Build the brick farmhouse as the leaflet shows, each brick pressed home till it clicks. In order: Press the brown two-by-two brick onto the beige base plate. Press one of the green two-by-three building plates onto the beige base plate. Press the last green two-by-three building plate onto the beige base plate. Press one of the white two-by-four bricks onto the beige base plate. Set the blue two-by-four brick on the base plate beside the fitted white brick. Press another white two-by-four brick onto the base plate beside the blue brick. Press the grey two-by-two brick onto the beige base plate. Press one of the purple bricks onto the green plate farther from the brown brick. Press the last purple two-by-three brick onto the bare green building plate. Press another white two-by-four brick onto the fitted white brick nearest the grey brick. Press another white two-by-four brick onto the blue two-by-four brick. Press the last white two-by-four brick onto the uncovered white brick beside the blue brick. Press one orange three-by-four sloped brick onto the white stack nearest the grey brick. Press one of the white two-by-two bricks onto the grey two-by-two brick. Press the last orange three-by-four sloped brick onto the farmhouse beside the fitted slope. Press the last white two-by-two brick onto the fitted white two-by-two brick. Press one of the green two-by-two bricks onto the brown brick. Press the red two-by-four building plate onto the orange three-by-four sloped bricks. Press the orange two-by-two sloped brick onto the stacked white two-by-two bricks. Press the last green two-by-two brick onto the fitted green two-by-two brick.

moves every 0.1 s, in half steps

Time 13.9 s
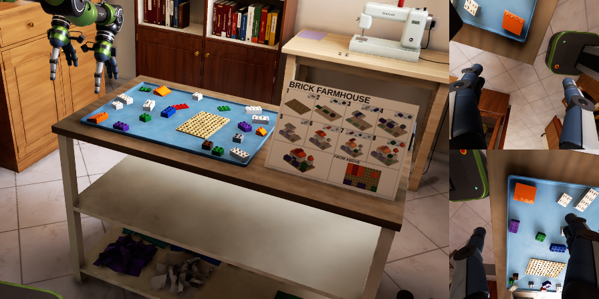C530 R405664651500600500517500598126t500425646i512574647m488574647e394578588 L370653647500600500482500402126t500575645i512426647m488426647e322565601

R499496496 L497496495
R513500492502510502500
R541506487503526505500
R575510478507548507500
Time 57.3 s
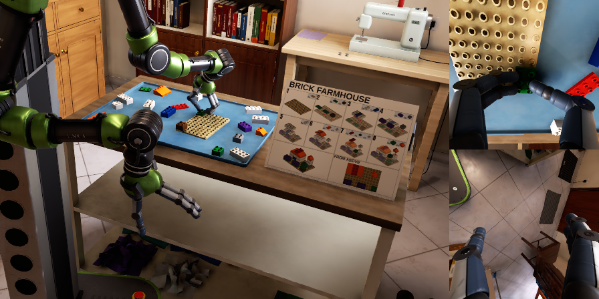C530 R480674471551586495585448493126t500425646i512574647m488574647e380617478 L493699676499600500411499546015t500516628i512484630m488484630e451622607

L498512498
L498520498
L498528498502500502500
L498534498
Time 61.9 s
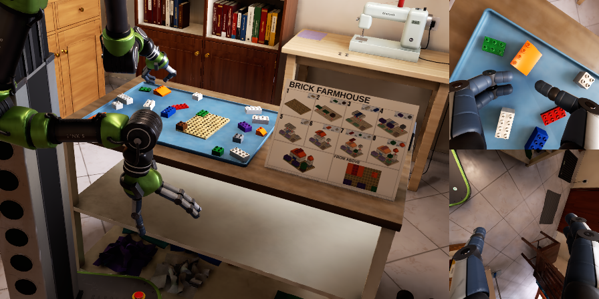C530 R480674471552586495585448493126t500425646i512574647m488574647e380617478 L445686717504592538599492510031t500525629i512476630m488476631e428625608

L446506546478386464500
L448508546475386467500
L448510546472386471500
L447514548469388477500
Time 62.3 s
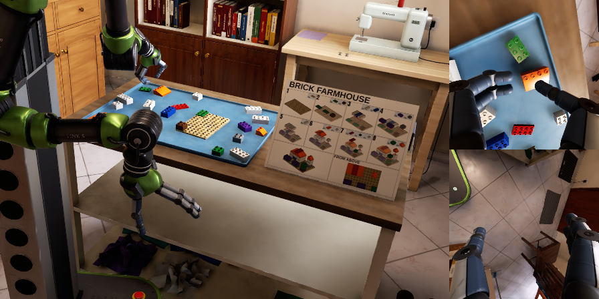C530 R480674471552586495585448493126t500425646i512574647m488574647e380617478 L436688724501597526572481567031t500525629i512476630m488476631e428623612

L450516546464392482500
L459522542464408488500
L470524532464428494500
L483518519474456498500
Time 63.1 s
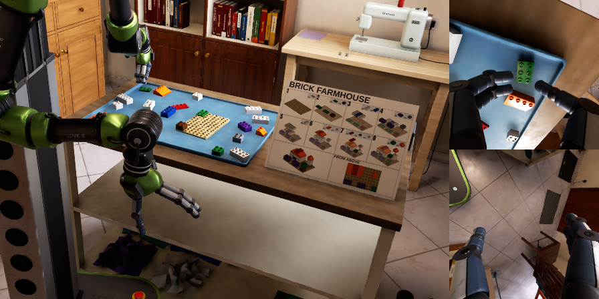C530 R480674471552586495585448493126t500425646i512574647m488574647e380617479 L428693731500600500516500599031t500525629i512476630m488476631e428616630

hold
L500510498
L501528496
L499542494
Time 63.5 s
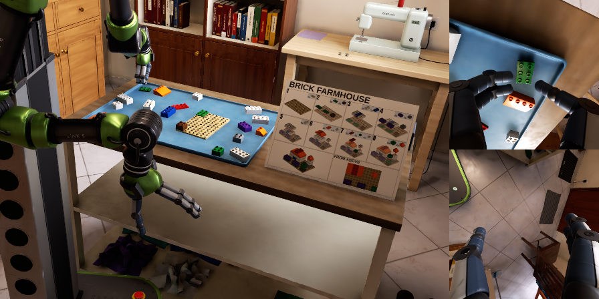C530 R480674471552586495585448493126t500425646i512574647m488574647e380617478 L428695731500600500516500599031t500525629i512476630m488476631e428616631

L499546494
L499538496
hold
hold
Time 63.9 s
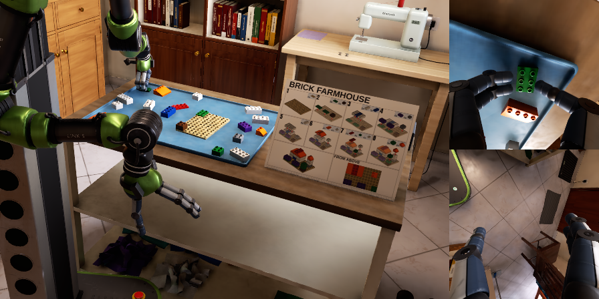C530 R480674471552586495585448493126t500425646i512574647m488574647e380617478 L428701731500600500516500599031t500525629i512476630m488476631e428615633

hold
L500498498
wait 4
L502498500
hold
hold
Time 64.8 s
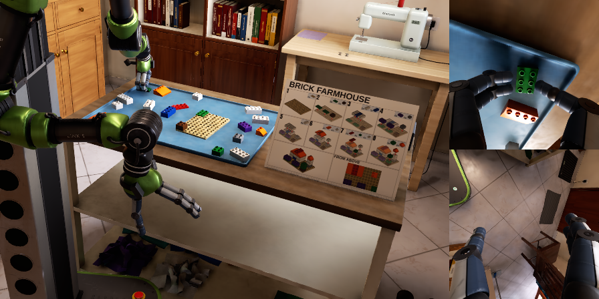C530 R480674471552586495585448493126t500425646i512574647m488574647e380617478 L428702731500600500516500599031t500525629i512476630m488476631e428615633

L500498498
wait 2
Lt500496500i500504500m500504500
Li500505500m500505500
Lt500495500m500505500
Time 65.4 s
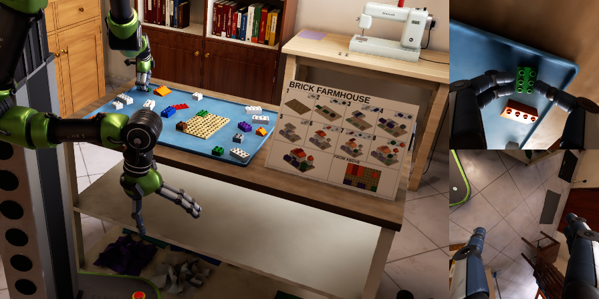C530 R480674471552586495585448493126t500425646i512574647m488574647e380617478 L428702731500600500516500599025t500521629i512479630m488479631e428615633

Lt500495500i500505500m500505500
Lt500495500i500505500m500505500
Lt500495500m500505500
Lt500495501i500505501m500505500
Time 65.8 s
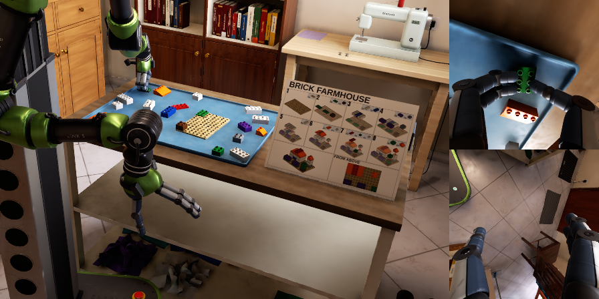C530 R480674471552586495585448493126t500425646i512574647m488574647e380617478 L428701731500600500516500599016t500516629i512483631m488483631e428615633

Lt500499500i500501500m500502499
Lt500497498i500503498m500503497
Lt500495496i500505497m500505496
hold
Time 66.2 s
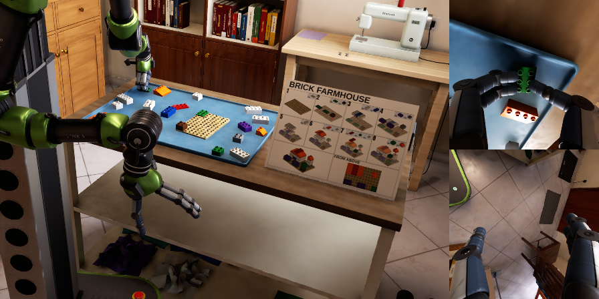C530 R480674471552586495585448493126t500425646i512574647m488574647e380617478 L428701731500600500516500599015t500516629i512483631m488483631e428615633

Lt500494496i500506497m500507497
Lt500494497
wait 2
L506476489500506498500
L518456477500514498500
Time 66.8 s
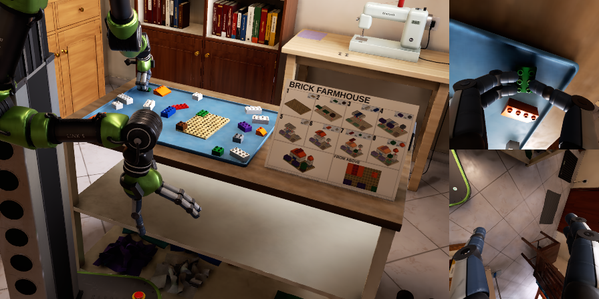C530 R480674471552586495585448493126t500425646i512574647m488574647e380617478 L428700731500600500518500598015t500516629i512484631m488484631e428615632

L539444446500534498500
L563446415500554500500
L581456394500570500500
L590464383500578500500
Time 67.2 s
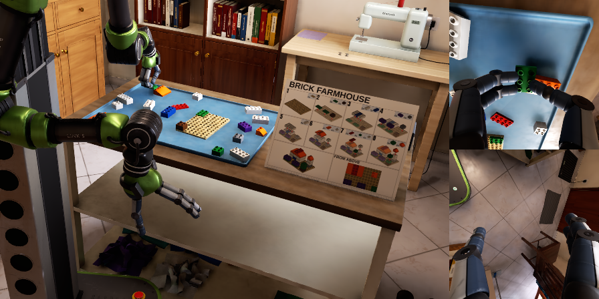C530 R480674471552586495585448493126t500425646i512574647m488574647e380617479 L438692718500600500544500590015t500516629i512484631m488484631e429621619

L593474380498582498500
L593482380498586498500
L593488380498588498500
L595490378498590498500
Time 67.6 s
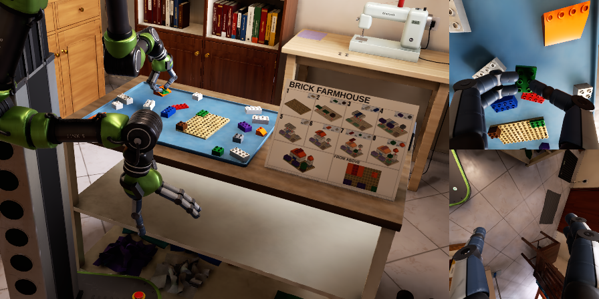C530 R480674471552586495585448493126t500425646i512574647m488574647e380617478 L450689702500600500575500566015t500516629i512484631m488484631e431626604

L595494378498592498500
L593496378500594498500
L593502378500596498500
L593506378498598498500
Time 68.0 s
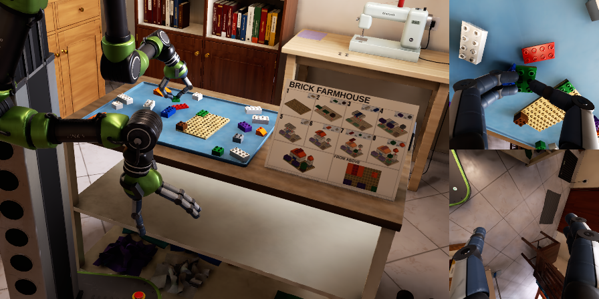C530 R480674471552586495585448493126t500425646i512574647m488574647e380617478 L467689680500600501599500515015t500516629i512484631m488484631e431627594

L593514380498600498500
L588520385498598498500
L573530405498582498500
L555532428498560498500
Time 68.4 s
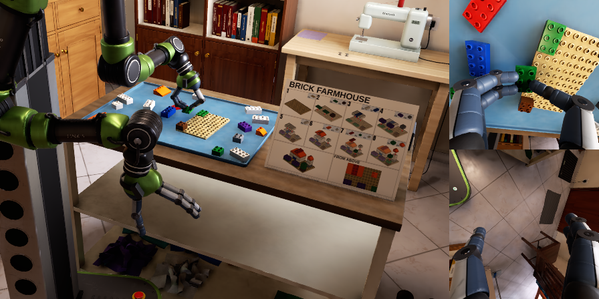C530 R480674471551586495585448493126t500425646i512574647m488574647e380617478 L480692663501600500594500465015t500516629i512484631m488484631e431627590

L534528457498538498500
L518520475t500493496i500505498m500505498
L508510489498510498500
hold
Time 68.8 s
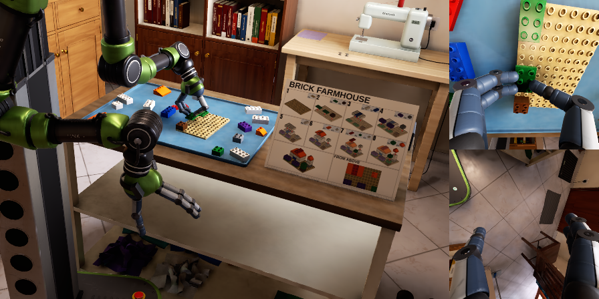C530 R480674471551586495585448493126t500425646i512574647m488574647e380617478 L483695659501600499589498454015t500516629i512484631m488484631e431627590

L500500498500502500500
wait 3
L498500500
hold
hold
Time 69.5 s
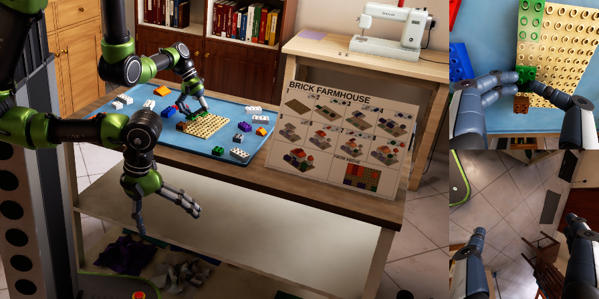C530 R480674471552586495585448493126t500425646i512574647m488574647e380617478 L483695659501600499588499453015t500516629i512484631m488484631e431627590

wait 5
L498500500
hold
hold
hold
L500508500
L502518502
L500520502
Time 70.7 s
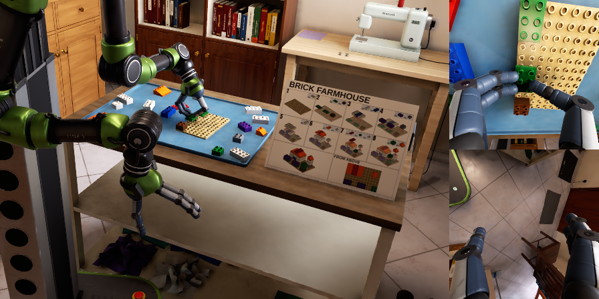C530 R480674471552586495585448493126t500425646i512574647m488574647e380617478 L483697659501600499589499453015t500516629i512484631m488484631e431627590

L499516504
L500510502
L502506502
L503504496
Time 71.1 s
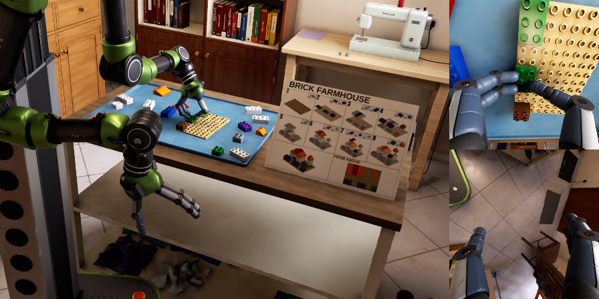C530 R480674471552586495585448493126t500425646i512574647m488574647e380617478 L483699660501600499589499454015t500516629i512483631m488484631e432627591

L503504494
L499504492
L495502493
L493502495
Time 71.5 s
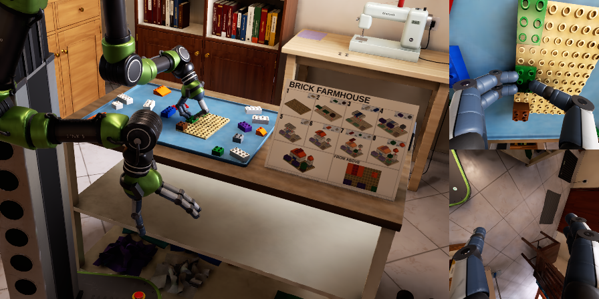C530 R480674471552586495585448493126t500425646i512574647m488574647e380617478 L483699659501600500589499453015t500516629i512483631m488483631e432627591

L492502499
L498502502
L502502502
hold
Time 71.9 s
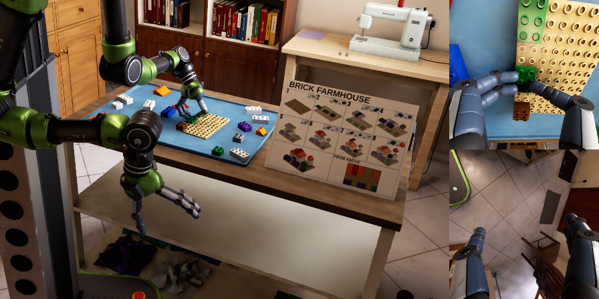C530 R480674470551586496585448493126t500425646i512574647m488574647e380617478 L483699659501600499588499453015t500516629i512483631m488483631e432627591

L500504500
L500512500
L500522500
L500530500498500500500
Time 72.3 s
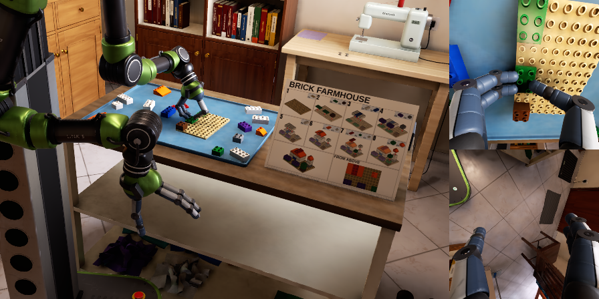C530 R480674470552586496585448493126t500425646i512574647m488574647e380617478 L483699659501600499588498453015t500516628i512483631m488483631e432627591

L498534500
L498530500498500498500t500494498m500507497
L498530500498500500500
hold
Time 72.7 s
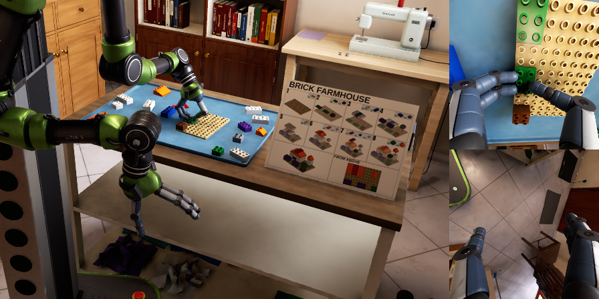C530 R479675470552586496585448493126t500425646i512574647m488574647e380617478 L483700659503600499588497453015t500516626i512483630m488483630e432627592

L498526500
L498514500
L498504500499500504500
L500500500
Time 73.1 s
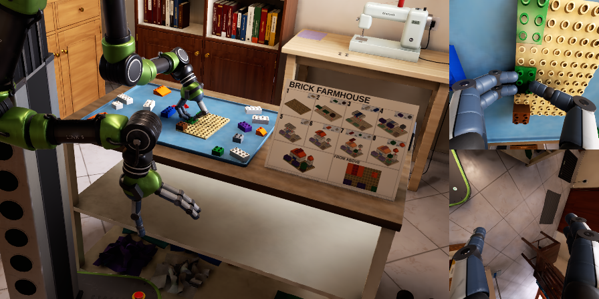C530 R480675470552586496585448493126t500425646i512574647m488574647e380617478 L483700659502600499588497453015t500516627i512483631m488483631e432627592

hold
hold
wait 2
L498500500t500497499i500503498m500504498
L500498500t500500499i500500499m500501500
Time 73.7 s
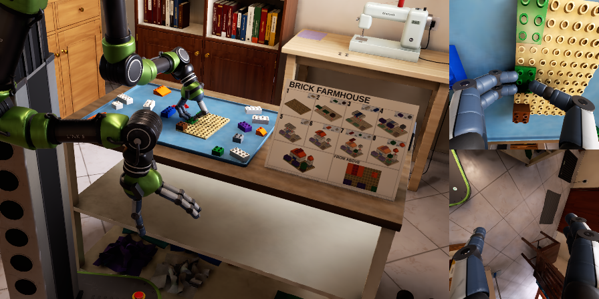C530 R480674470552586496585448493126t500425646i512574647m488574647e380617478 L483700659502600499588498453015t500515628i512483631m488483631e432627591

L500496500t500502500i500498500m500498500
L500490500t500503500i500497500m500497500
L498478498t500504500i500495500m500495500
L498464498t500507501i500494500m500494499
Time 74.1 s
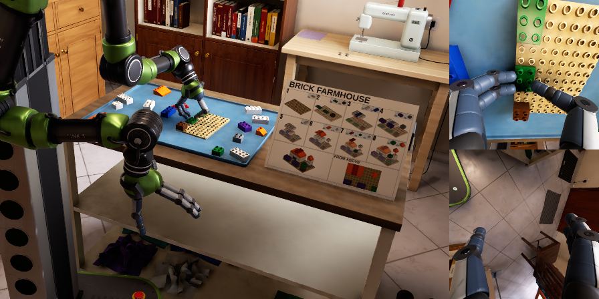C530 R480674471551586495585448493126t500425646i512574647m488574647e380617478 L483699659501600499588498453020t500518628i512480631m488481631e432627591

L498456498
L500456500t500505502
L500468500i500499500
hold
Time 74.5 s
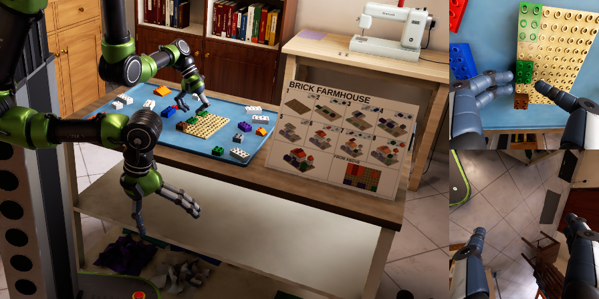C530 R480674471552586495585448493126t500425646i512574647m488574647e380617478 L483692659501600499588498453031t500524629i512476631m488476630e431627590

hold
L498498498
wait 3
Lt500501500
Lt500507506i500494506m500494506
Lt500522515i500479515m500479515
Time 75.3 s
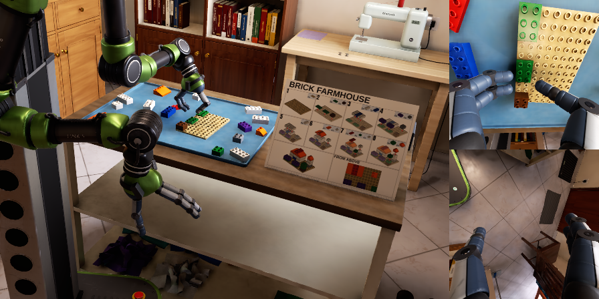C530 R480674471552586495585448493126t500425646i512574647m488574647e380617478 L483692659501600499588498453034t500526631i512475632m488475632e431627590

Lt500539516i500462516m500461516
Lt500540511i500458510m500458510
Lt500527503
Lt500514499i500485499m500485499
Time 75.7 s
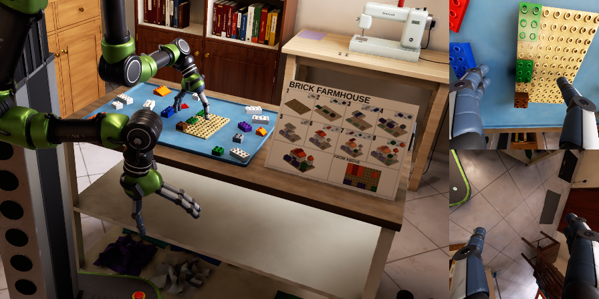C530 R480674471552586495585448493126t500425646i512574647m488574647e380617478 L483692659501600499588498453121t500569647i512431648m488431648e431627590

Lt500507498
Lt500504499
L502496500t500497500i500504500m500504500
L518482503500498500500t500488500i500512500m500512500
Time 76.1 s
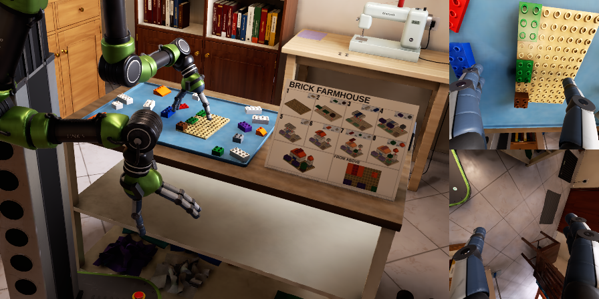C530 R480674471551586495585448493126t500425646i512574647m488574647e380617478 L483692659501600499588498453126t500574646i512427647m488427647e431627590

L541466507500496500500
L577456513500490500500t500490499i500510499m500510499
L607456518500486500500t500490499i500509499m500510499
L630464522500482500500t500489500i500510500m500511500
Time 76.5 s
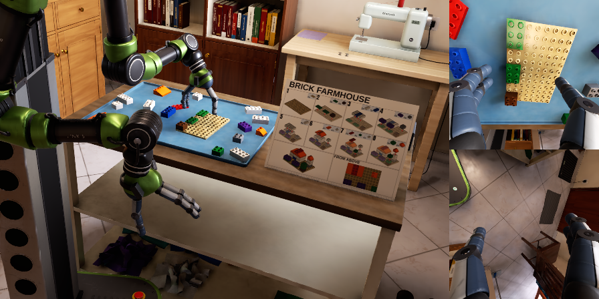C530 R480674471552586495585448493126t500425646i512574647m488574647e380617478 L490687660501600499590499456104t500561646i512440647m488439647e434627594

L640474523500478500500t500488500i500511500m500512500
L646482524500476500500t500496500i500502500m500503500
L646488524502474498500t500486500i500510500m500511500
L646492524502472498500t500497500i500504500m500504500
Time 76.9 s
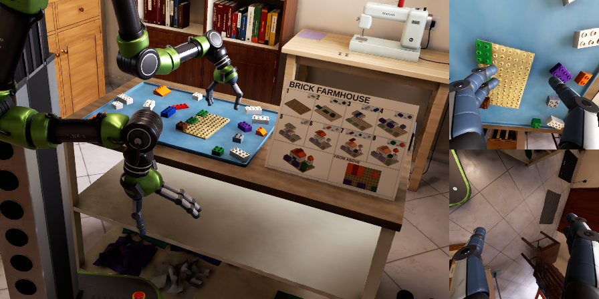C530 R480674471551586495585448493126t500425646i512574647m488574647e380617478 L515683665500600499595500468082t500549646i512449647m488451647e444624604

L646498524502472498500
L644508524502470498500i500501500
L638518521502470498500
L615528517502474498500
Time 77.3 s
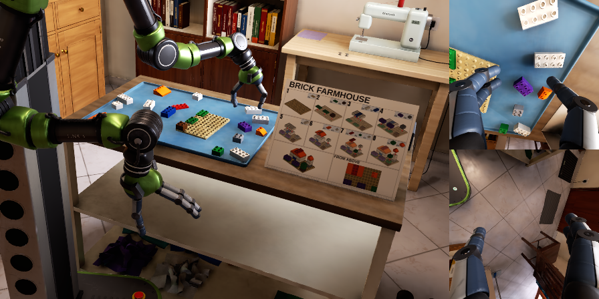C530 R480674471551586495585448493126t500425646i512574647m488574647e380617478 L536684668500600499598500482076t500547646i512453647m488454647e458619613

L585534512500480500500
L547528508
L520516503500494498500
hold
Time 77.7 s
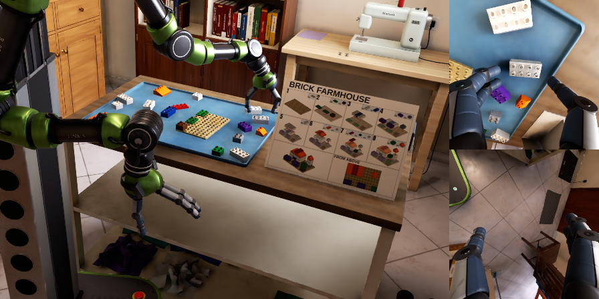C530 R480674471551586495585448493126t500425646i512574647m488574647e380617478 L550689670500600499600500492076t500547646i512454647m488454647e468613618

hold
hold
hold
L500518500502500500500
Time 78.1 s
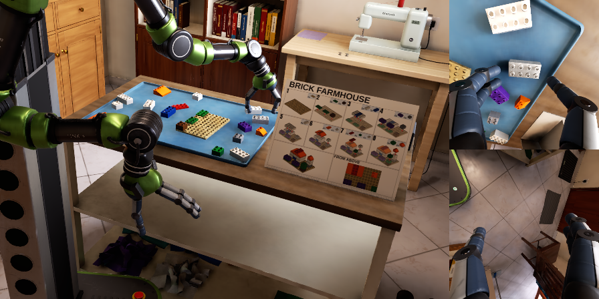C530 R480674471551586495585448493126t500425646i512574647m488574647e380617478 L550689670501600500600499493076t500547646i512454647m488454647e467613617

L502536502
L502546502
L500542502
L498528500
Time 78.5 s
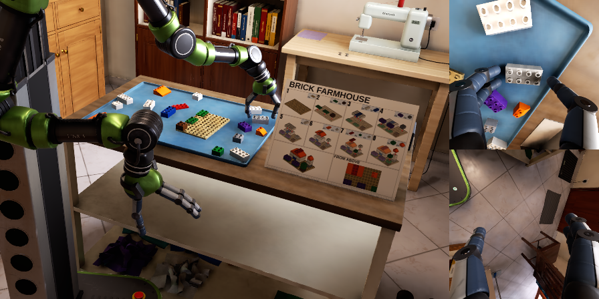C530 R480674471551586495585448493126t500425646i512574647m488574647e380617478 L550695670500600500600500493076t500547646i512454647m488454647e470611619

hold
hold
L498500498
hold
hold
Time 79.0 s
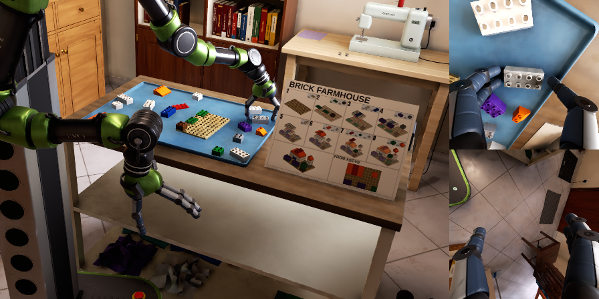C530 R480674471551586495585448493126t500425646i512574647m488574647e380617478 L550697671500600500600500493076t500547646i512454647m488454647e470611620

hold
hold
hold
L496496497
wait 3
Lt500496500i500504500m500504500
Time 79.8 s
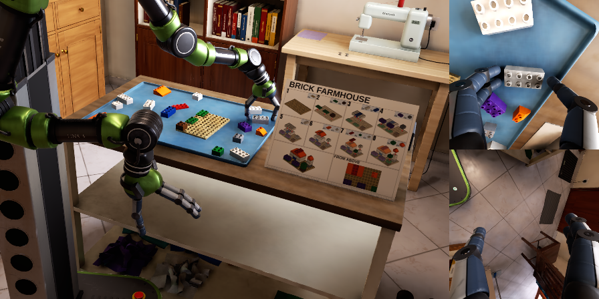C530 R480674471551586495585448493126t500425646i512574647m488574647e380617478 L550697670500600500600500493076t500547646i512454647m488454647e470611620

Lt500495500m500505500
Lt500495500i500504500m500505500
Lt500495500i500505500m500505500
Lt500495500i500505500m500505500
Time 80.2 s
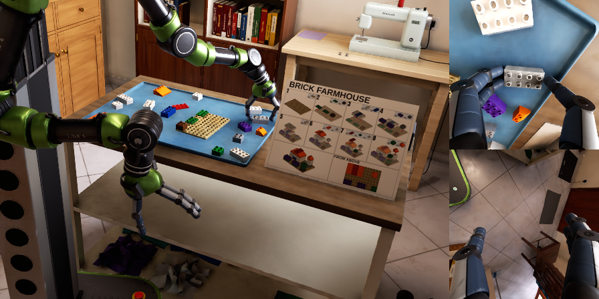C530 R480674471551586495585448493126t500425646i512574647m488574647e380617478 L550697670500600500600500493064t500541646i512459647m488460647e470611620

Lt500495500i500505500m500505500
Lt500495500i500505500m500505500
Lt500501500i500505500m500499500
Lt500489498i500508499m500508499
Lt500476494i500517497m500518497
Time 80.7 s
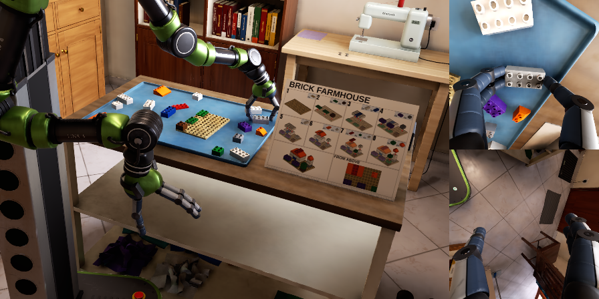C530 R480674471551586495585448493126t500425646i512574647m488574647e380617478 L550697670500600500600500493060t500540646i512462647m488462647e470611620

L498494498t500466489i500524494m500526494
L498474498500502500500t500468490i500525494
L496454497505508497500t500468490i500527493m500527493
L484448497514532486500t500469491
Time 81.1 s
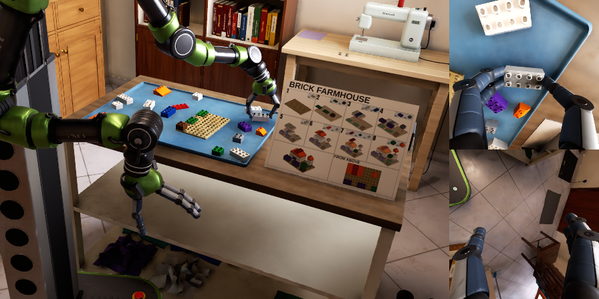C530 R480674471551586495585448493126t500425646i512574647m488574647e380617478 L550693670501600502600499491057t500536644i512462647m488462646e469612619

L470454495524560478500
L459468493531586475500
L457476493534602479500
L456484495536608488500
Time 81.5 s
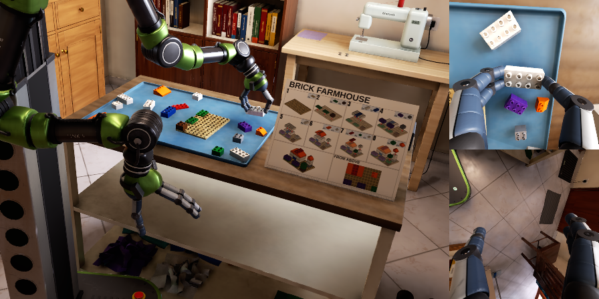C530 R480674471551586495585448493126t500425646i512574647m488574647e380617478 L545689670515598512589492454057t500536644i512462647m488462646e460618614

L456488495537610496500
L456492495538610502500
L454494496537610508500
L454494496538610512500
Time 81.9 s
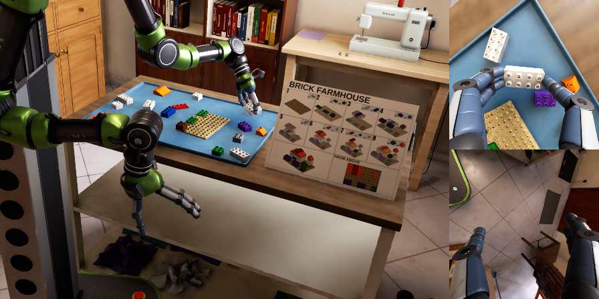C530 R480674471551586495585448493126t500425646i512574647m488574647e380617478 L539687670526595520547506412057t500536644i512462647m488462646e456619613

L454494496538610516500
L454494494537610520500
L454496494536610524500
L454498494534610530500
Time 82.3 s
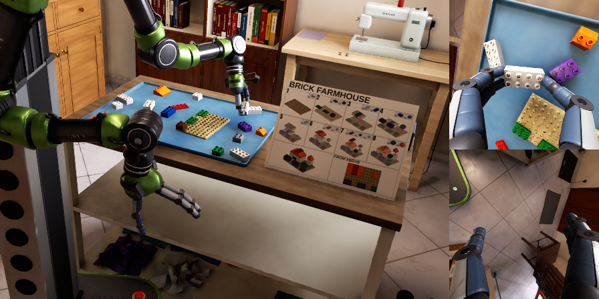C530 R480674471551586495585448493126t500425646i512574647m488574647e380617478 L531687670530592523481530407057t500536644i512462647m488462646e457619613

L454498496533608532500
L456498497531608534500
L456500497527608535500
L456502497522610536500
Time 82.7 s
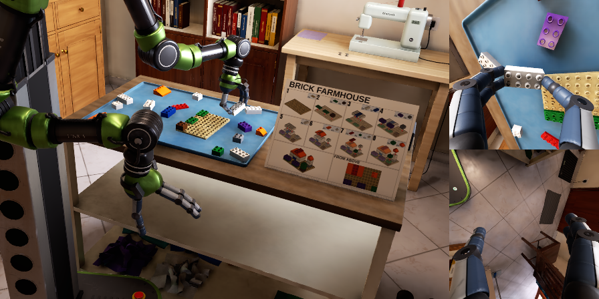C530 R480674471551586495585448493126t500425646i512574647m488574647e380617478 L524687669527594522428535441057t500536644i512462647m488462646e457620611

L456502497518610539500
L454504496514610539500
L456504497510610540500
L456508499502610539500
